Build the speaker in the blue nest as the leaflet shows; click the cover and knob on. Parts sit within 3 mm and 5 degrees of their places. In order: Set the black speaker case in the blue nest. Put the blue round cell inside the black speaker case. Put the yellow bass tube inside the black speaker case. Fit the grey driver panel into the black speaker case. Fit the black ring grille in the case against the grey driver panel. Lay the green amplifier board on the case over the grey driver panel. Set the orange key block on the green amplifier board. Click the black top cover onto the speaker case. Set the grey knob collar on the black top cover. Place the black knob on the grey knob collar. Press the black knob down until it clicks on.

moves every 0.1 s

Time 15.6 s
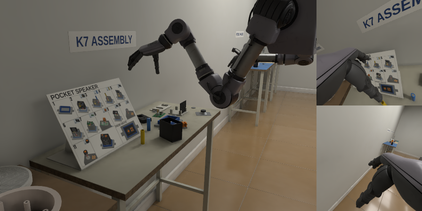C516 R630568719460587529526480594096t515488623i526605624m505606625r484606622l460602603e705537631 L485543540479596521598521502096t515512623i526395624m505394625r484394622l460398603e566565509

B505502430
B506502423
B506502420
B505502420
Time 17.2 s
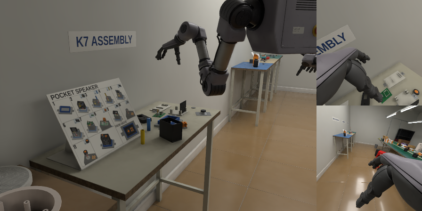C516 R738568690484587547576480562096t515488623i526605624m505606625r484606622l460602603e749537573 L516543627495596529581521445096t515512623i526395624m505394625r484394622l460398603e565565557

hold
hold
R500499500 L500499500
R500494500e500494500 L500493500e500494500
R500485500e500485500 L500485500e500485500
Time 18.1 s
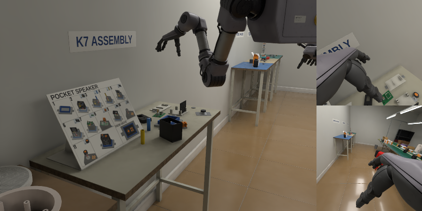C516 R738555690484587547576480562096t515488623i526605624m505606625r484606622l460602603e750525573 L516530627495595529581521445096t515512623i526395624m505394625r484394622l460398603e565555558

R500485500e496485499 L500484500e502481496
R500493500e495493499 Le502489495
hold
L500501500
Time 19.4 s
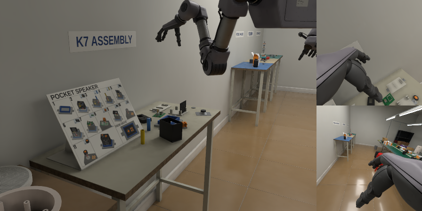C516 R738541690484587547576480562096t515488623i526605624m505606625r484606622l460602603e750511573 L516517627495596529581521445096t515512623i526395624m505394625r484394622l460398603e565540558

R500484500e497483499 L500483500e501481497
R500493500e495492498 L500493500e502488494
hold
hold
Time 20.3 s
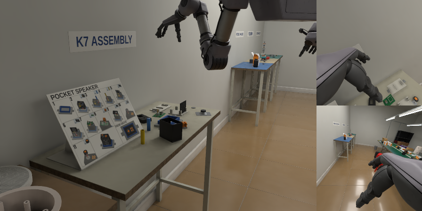C516 R738537690484587547576480562096t515488623i526605624m505606625r484606622l460602603e749506573 L516512627495595529581521445096t515512623i526395624m505394625r484396622l460398603e565535557

Lr504552487l508536505
Lr505561457l512560485
Lr503541447l510552457
Lr500513461l505526455
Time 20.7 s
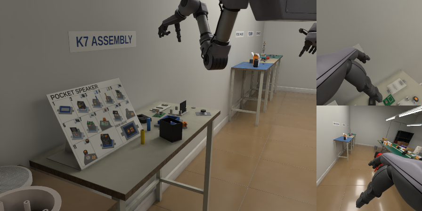C516 R738537690484587547576480562096t515488623i526605624m505606625r484606622l460602603e749506573 L516512627495595529581521445096t515512623i526395624m505394625r489460575l473463577e565535557

hold
Lr500500495l500499491
L500501499t500499501i500501501m500502500l500499496
L500507492500499500500t500495501i500505501m500505500r500500499
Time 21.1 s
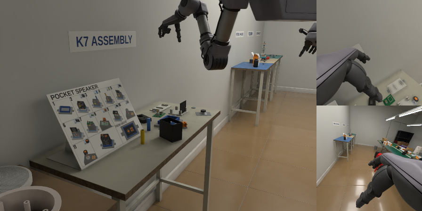C516 R738537690484587547576480562096t515488623i526605624m505606625r484606622l460602603e749506573 L516513627495595529581521445096t515511623i526396625m505395625r489460566l473463560e565535557

L500514484501497499500t500492501i499508501m500508500
L501521475501494499500t500492501i499509500m500510500
L501527468501492499500t500493500m500505500
L502532461502490498500t500497500i500501498m500501500
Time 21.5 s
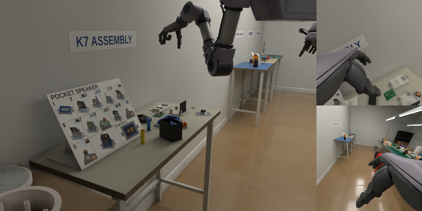C516 R738537690484587547576480562096t515488623i526605624m505606625r484606622l460602603e749506573 L517522616494595530586520453080t515501624i525407626m505404625r489460566l473462560e568540544

L502534456503488498500t500482501i500500501m500509500r500500499l500500499
L503536452503486498500t500499500i500499500m500502500r500499500l500500499
L503535453503486497500t500492500i500505500m500503500r500500499
L502535453503484497500t500507499i500500499m500497500r500500501l500500501
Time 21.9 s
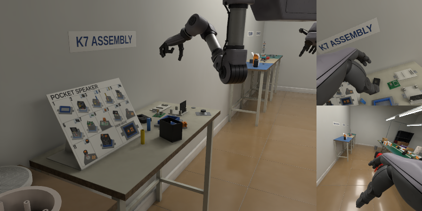C516 R738537690484587547576480562096t515488623i526605624m505606625r484606622l460602603e749506573 L518537596491594534594519472070t515493625i524409626m505408625r489460565l473462559e575543516

L502534452503483497500i500499499m500499500l500500501
L503534453503483497500
L502534454503483497500
L502535455504482497500
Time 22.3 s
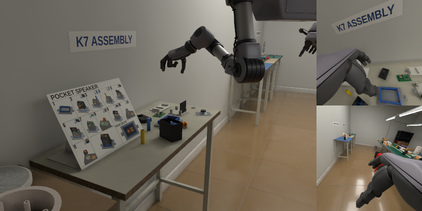C516 R738537690484587547576480562096t515488623i526605624m505606625r484606622l460602603e749506573 L518552576487593535599515498077t515499624i525407625m505407625r489460566l473462560e581537491

L502535455504481497500
L502535457504481497500
L502536457504481496500
L502537459504481496500
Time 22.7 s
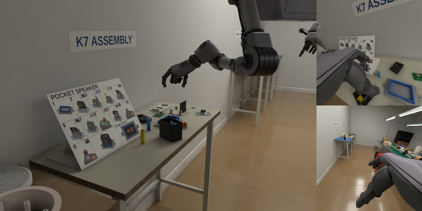C516 R738537690484587547576480562096t515488623i526605624m505606625r484606622l460602603e749506573 L519566558481591536596510525077t515499624i525407625m505407625r489460566l473462560e585528473

L501539460504480497500
L500540463504480497500
L499541468504482496500
L498540474503484497500
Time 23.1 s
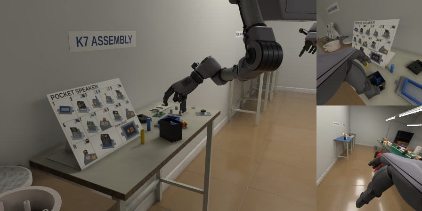C516 R738537690484587547576480562096t515488623i526605624m505606625r484606622l460602603e749506573 L519584543476590536586503550077t515499624i525407625m505407625r489460566l473462560e584523466

L498538481502487498500
L498530490502491498500
L498523495501494498500
L498512498500497499500
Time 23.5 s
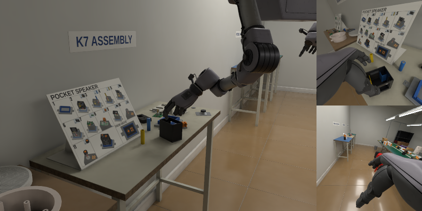C516 R738537690484587547576480562096t515488623i526605624m505606625r484606622l460602603e749506573 L518595539474590535580500561077t515499624i525407625m505407625r489460566l473462560e583525468

L500504500
hold
L500500500
L499501501
L499506502
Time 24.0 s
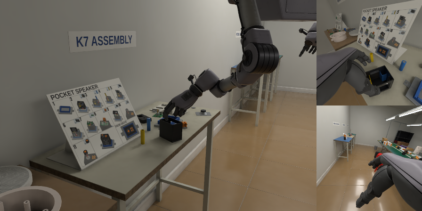C516 R738537690484587547576480562096t515488623i526605624m505606625r484606622l460602603e749506573 L518596539474590535579500561077t515499624i525407625m505407625r489460566l473462560e583525469

L498512504500499500500
L497515506
L495515507
L495514505
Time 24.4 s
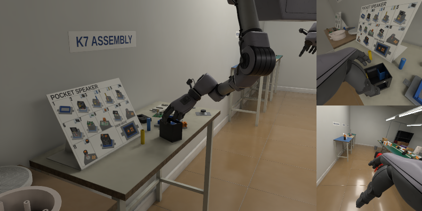C516 R738537690485587547576480562096t515488623i526605624m505606625r484606622l460602603e749506573 L516602541473590535579500561077t515499624i525407625m505407625r489460566l473462560e582528473

L496511504
L498507503
hold
hold
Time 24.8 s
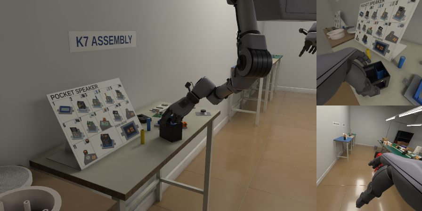C516 R738537690484587547576480562096t515488623i526605624m505606625r484606622l460602603e749506573 L515605543473590535579500561077t515499624i525407625m505407625r489460566l473462560e580530475

hold
Lt500495500i500504500m500503500
Lt500494500i499505500m500505500
Lt500494500i499505500m500505500
Lt500494500i499505500m500505500
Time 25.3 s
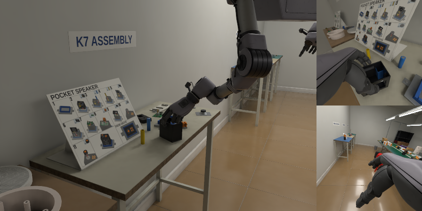C516 R738537690484587547576480562096t515488623i526605624m505606625r484606622l460602603e749506573 L515605542473590534579500561066t515493624i524412625m505412625r489460566l473462560e580529475

Lt500495500i499505500m500505500
Lt500495500i499505500m500505500
Lt500495500i500505500m500505500
Lt500501500i500501500m500505500
Lt500496500i500502500m500502500r500500499
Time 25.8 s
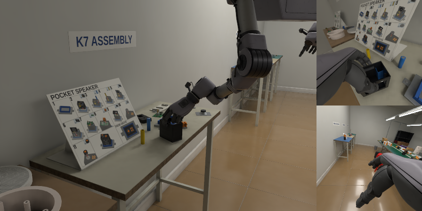C516 R738537690484587547576480562096t515488623i526605624m505606625r484606622l460602603e749506573 L515605542473590534579500561058t515490624i524417625m505418626r489460566l473462560e580529475

Lt500487499i500505500m500504499r500500497l500500498
Lt501478497i499509499m500507498
Lt501479497i499510499m500509498r500500497l500500497
L500496500500501500500t502479497i499512499m500511498r500500497
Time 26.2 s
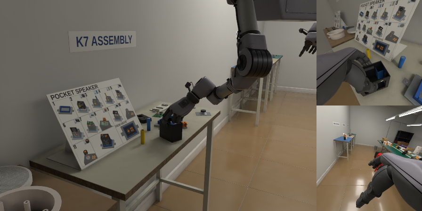C516 R738537690484587547576480562096t515488623i526605624m505606625r484606622l460602603e749506573 L515605542473590534579500561055t515487624i524418625m505417625r489460563l473462557e580529475

L500487501r500500497l500500498
L500480505500505500500r500500497l500500498
L499477513500511500500r500500497l500500498
L499478522500517501500
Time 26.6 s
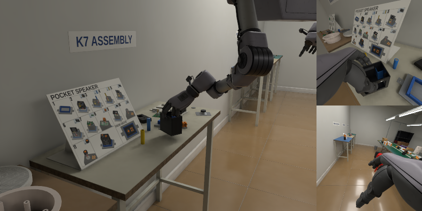C516 R738537690484587547576480562096t515488623i526605624m505606625r484606622l460602603e749506573 L515597546477590537585500552055t515488624i524418625m505418625r489460559l473462555e580528472

L498481531500522501500r500499497l500499498
L498483538500526500500
L497487540501527500500
L498491541501528500500r500499499l500499498
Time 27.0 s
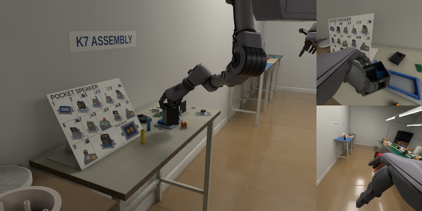C516 R738537690484587547576480562096t515488623i526605624m505606625r484606622l460602603e749506573 L515590562492590543598500518055t515488624i524418625m505418625r488459557l473461553e575528472

L498494542500528500500
L497497543500528500500
L497500543500527500500
L498503538500525500500
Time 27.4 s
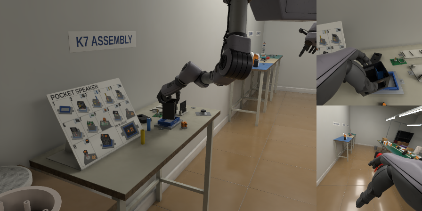C516 R738537690485587547576480562096t515488623i526605624m505606625r484606622l460602603e749506573 L515590580509590542597500478055t515488624i524418625m505418625r488458556l472461551e566531478

L498506535500524500500
L498509526500519500500
L499511518500514500500
L500509510500509500500
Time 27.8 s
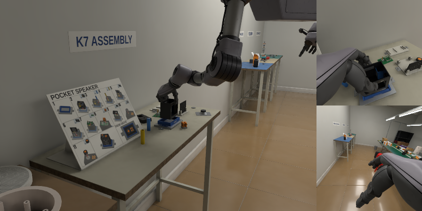C516 R738537690485587547576480562096t515488623i526605624m505606625r484606622l460602603e749506573 L515594590520590539589500454055t515488624i524418625m505418625r488458556l472461551e559534486

hold
L499501500500501500500t503479497r500499500l500499499
hold
hold
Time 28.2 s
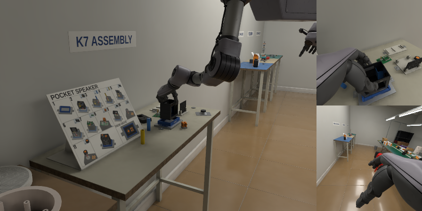C516 R738537690484587547576480562096t515488623i526605624m505606625r484606622l460602603e749506573 L515594590521590538588500452055t515488624i524418625m505418625r488457556l472460550e558534487

L500501500500499499500
L500503500
L499505501501499499500
L499506501
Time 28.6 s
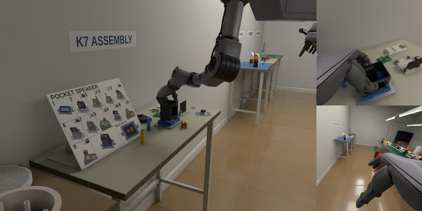C516 R738537690485587547576480562096t515488623i526605624m505606625r484606622l460602603e749506573 L514596591521589539588500453055t516488624i524418625m505418625r488457556l472460550e559535487

L500506500
L500506499
L500506500
L500506500
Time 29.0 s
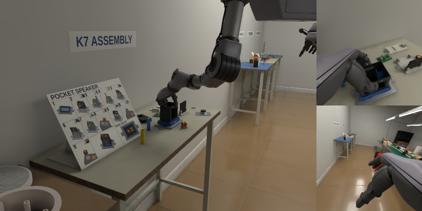C516 R738537690484587547576480562096t515488623i526605624m505606625r484606622l460602603e749506573 L514598591521589539588500453055t515488624i524418625m505418625r488457556l472460550e559535488

L500507500
L500508500
L500507500
L501505500500499500500
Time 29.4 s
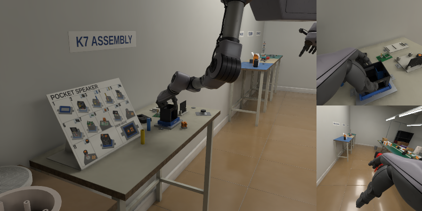C516 R738537690484587547576480562096t515488623i526605624m505606625r484606622l460602603e749506573 L514601591521589539588500453055t515488624i524418625m505418625r488457556l472460550e560536489

hold
L500501500
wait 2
Lt502484498i499508499m500508498
Lt501495500i500503500m500503500
Lt500501500i500499500m500499500
hold
Li500499500m500499500
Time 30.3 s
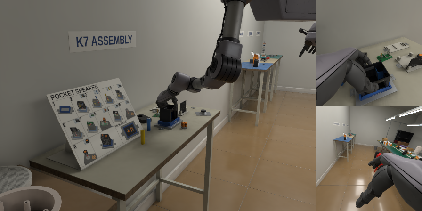C516 R738537690484587547576480562096t515488623i526605624m505606625r484606622l460602603e749506573 L514602591521589540589500454059t515490624i524416625m505416625r488457556l472460550e560536490

Lt500501500i500499500m500499500
Lt500503500i500497500m500497500
Lt500507500i501494500m500494500r500501503l500501503
Lt500505500i500496500m500495500r500501505l501502505
Lm500498500r500501505l501503506
L500499500r500501505l500501505
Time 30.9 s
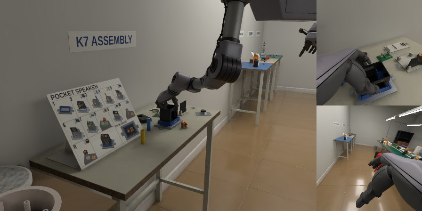C516 R738537690484587547576480562096t515488623i526605624m505606625r484606622l460602603e749506573 L514602591521589540589500454069t515496624i524411625m505411625r488458560l473462555e561536490

L500492500r500501505l500500504
L499484499500500501500r500501504
L494480494499500504500
L487480486498499508500
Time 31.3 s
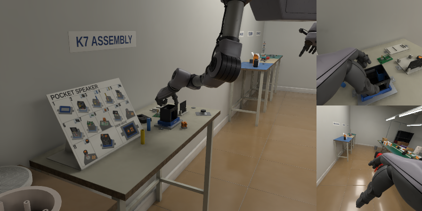C516 R738537690484587547576480562096t515488623i526605624m505606625r484606622l460602603e749506573 L513596590519590539589502454069t515496624i524411625m505411625r489459566l473462559e559535487

L476485476496498512500
L467491468495497516500t500499500
L463500464495496518500
L464509464496496518500
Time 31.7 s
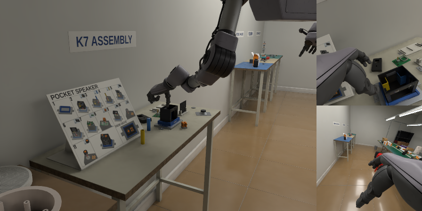C516 R738537690484587547576480562096t515488623i526605624m505606625r484606622l460602603e749506573 L500592577497594533588518457069t515495624i524411625m505411625r489460566l473462559e551528478

L470515470496497516500
L477519477497498513500
L485519486498498509500
L492517493499499505500
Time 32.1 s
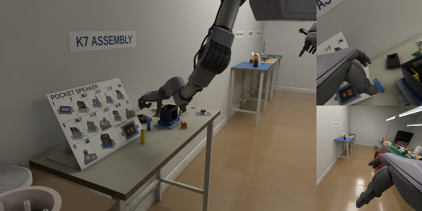C516 R738537690484587547576480562096t515488623i526605624m505606625r484606622l460602603e749506573 L489600567478593528585532459069t515495624i524411625m505411625r489460566l473462559e547525476

L497510498
hold
hold
hold
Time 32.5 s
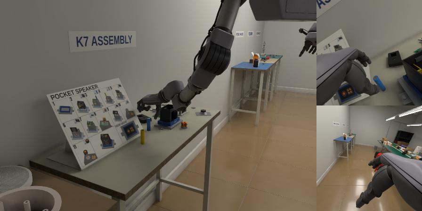C516 R738537690484587547576480562096t515488623i526605624m505606625r484606622l460602603e749506573 L488602566477593528585534459069t515495624i524411625m505411625r489460566l473462559e547526477

L500505501t500497500i500502500m500502500
L501511501499500501500t500494500i500505500m500505500
L501514501t500491500i499508500m500508500
L501515502500500500500t500490500i499510500m500510500
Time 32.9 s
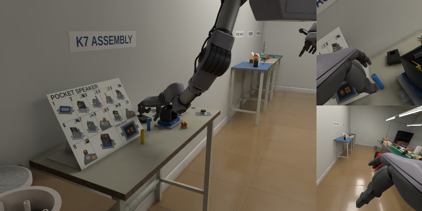C516 R738537690485587547576480562096t515488623i526605624m505606625r484606622l460602603e749506573 L488606566476593527584534459059t515490624i524416625m505416625r489460566l473462559e548528480

L501513501t500489500i499511500m500511500
L501511502t500494500i499507500
L501506501t500496500i500502500m500502500
L500502500t500502500i500501500m500501500
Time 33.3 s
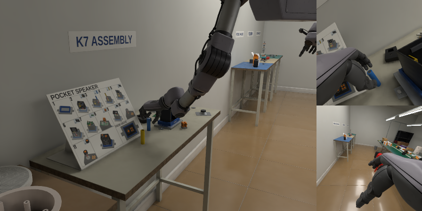C516 R738537690485587547576480562096t515488623i526605624m505606625r484606622l460602603e749506573 L489610567476593528585534459039t515480624i523426625m505426625r489460566l473462559e549530483

Lt500499500i500503500m500504500
Li500501500m500501500
Lt501490498i500505499m500504498r500500499l500500499
Lt500499500i500502500m500502500r500501500l500500501
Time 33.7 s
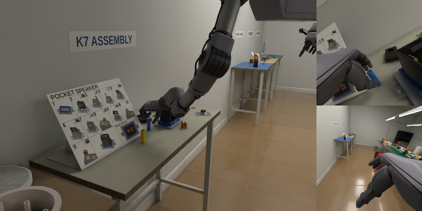C516 R738537690484587547576480562096t515488623i526605624m505606625r484606622l460602603e749506573 L489610567476593528585534459034t515478624i523428625m505428625r489460566l473462559e549530482

Lt500498500i500504500m500504500l500500501
Lt499499501i500503500m500503501r500500501
Li500504500m500504500
Lt500496500i500504500m500505500
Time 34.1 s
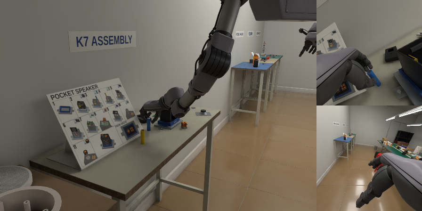C516 R738537690484587547576480562096t515488623i526605624m505606625r484606622l460602603e749506573 L489610567476593528585534459027t515475624i522433625m505433625r489460566l473462560e549530482

Lt500496500i500504500m500505500
Lt500496500i500504500m500505500
Lt500496500i500504500m500505500
Lt500496500i500504500m500505500
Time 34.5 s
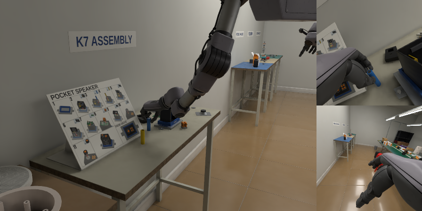C516 R738537690484587547576480562096t515488623i526605624m505606625r484606622l460602603e749506573 L489610567476593528585534459017t515470624i522438625m505439625r489460566l473462560e549530482

Lt500496500i500505500m500505500
Lt500499500i500501500m500501500
Lt501494498i500502499m500502498r500500499l500500499
Lt501489496i500504498m500504497r500500497l500500497
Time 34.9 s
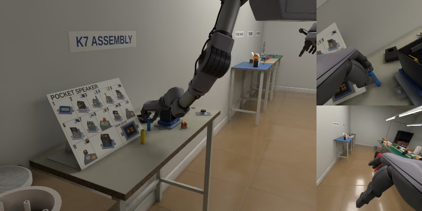C516 R738537690484587547576480562096t515488623i526605624m505606625r484606622l460602603e749506573 L489610567476593528585534459014t515470625i522440625m505441625r489460566l473462560e549530482

Lt501488496i500505498m500505497
L500499500t501489497m500505498r500500497l500500497
L500492500i500505499r500500497l500500498
L500484501l500500498
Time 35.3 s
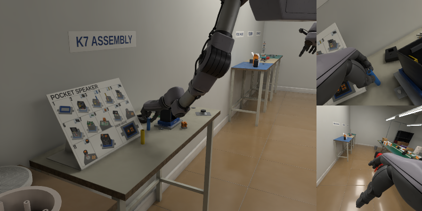C516 R738537690484587547576480562096t515488623i526605624m505606625r484606622l460602603e749506573 L489609567476593528585534459012t515468624i522440625m505442625r489460562l473462556e549529482

L502475503r500500497l500500498
L505467507
L512459514t500490497r500499497l500499498
L518455521
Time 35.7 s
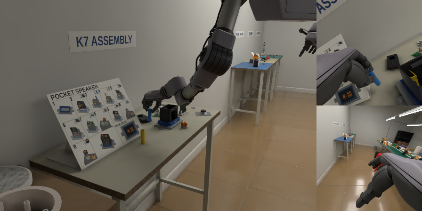C516 R738537690484587547576480562096t515488623i526605624m505606625r484606622l460602603e749506573 L491596570476593528585534459012t515468624i522440625m505441625r489459559l473462554e549527477

L525456530500499500500
L529463536r500499498l500499498
L534471542
L535482543
